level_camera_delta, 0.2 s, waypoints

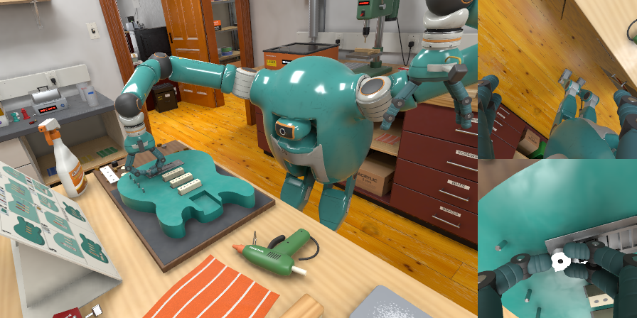R -346 468 814, 0 100 0, 91 0 42, 10, tips 0 -14 129, 12 14 131, -12 14 131. L 361 263 570, 0 100 0, -99 0 13, 126, tips 0 75 145, 12 -74 147, -12 -74 147. Base. Camera 1397, -5 48 88, 99 11 0

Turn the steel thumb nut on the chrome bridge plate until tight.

R500498500501559500490t500503499i500495498m500496498 L500500500 B500500500
